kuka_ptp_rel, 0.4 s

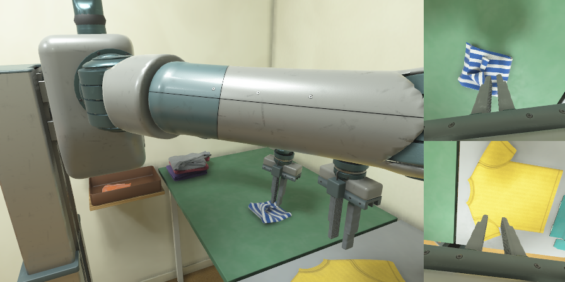R joints 92 59 -111 117 82 -72 59, 516 -334 971, 0 0 -100, 0 -100 0, 31. L joints 55 11 -70 80 54 -99 87, 603 34 847, -5 9 -99, 43 -90 -10, 12. Torso joints 825. Base. Camera 33 -731 1414, 36 87 -33, 92 -39 -3

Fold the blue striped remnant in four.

R: PTP_REL {A1 0.01, A2 -0.02, A3 0.00, A4 0.06, A5 -0.03, A6 -0.02, A7 0.08}
L: PTP_REL {A1 -0.69, A2 -2.55, A3 -0.71, A4 -6.21, A5 -0.90, A6 0.11, A7 0.30}
L: GRIP(6.3)
